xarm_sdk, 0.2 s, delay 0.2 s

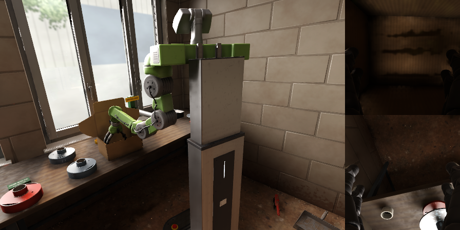R 452 -691 195, 0 0 -100, 0 100 0, 126, tips 18 -74 147, 18 74 147, -18 74 147, -18 -74 147. L 568 354 100, 33 6 -94, 17 -98 0, 126, tips 18 74 147, 18 -74 147, -18 -74 147, -18 74 147. Base. Camera -725 581 654, 83 -47 -29, -50 -86 -5
right.set_servo_cartesian([451.9, -691.2, 195.1, 179.9, -0.1, 180.0])
right.set_gripper_position(850)
right.move_thumb(18.4, -73.8, 146.7)
right.move_index(18.4, 73.6, 146.7)
right.move_middle(-18.4, 73.6, 146.7)
right.move_ring(-18.4, -73.6, 146.7)
left.set_servo_cartesian([568.5, 354.4, 100.5, -180.0, -19.7, 9.9])
left.set_gripper_position(850)
left.move_thumb(18.4, 74.0, 146.6)
left.move_index(18.4, -74.1, 146.5)
left.move_middle(-18.4, -74.1, 146.5)
left.move_ring(-18.4, 74.1, 146.5)
base.move(0.0, 0.0, 0.0)

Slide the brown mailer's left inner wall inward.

right.set_servo_cartesian([451.7, -691.1, 195.1, 179.9, 0.0, 180.0])
left.set_servo_cartesian([556.7, 380.4, 96.7, -179.9, -19.9, 9.9])
base.move(0.0, -0.1, 0.0)
